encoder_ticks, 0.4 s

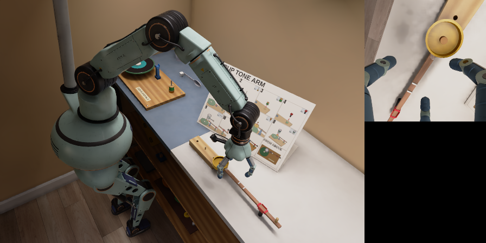R joints 60 41 87 8 47 -65, 265 -500 899, -1 -2 -100, 100 -1 -1, 94, tips 0 -60 147, 45 26 147, -46 26 147. Torso joints 271. Base. Camera -249 -906 1716, 41 60 -69, 84 -55 3
2729,2516,3034,2138,2588,1314,94,0,-60,147,45,26,147,-46,26,147,271,0,0,2048

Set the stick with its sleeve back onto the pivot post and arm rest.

2751,2580,2922,2141,2631,1300,62,0,-46,147,27,15,132,-30,17,135,271,0,0,2048
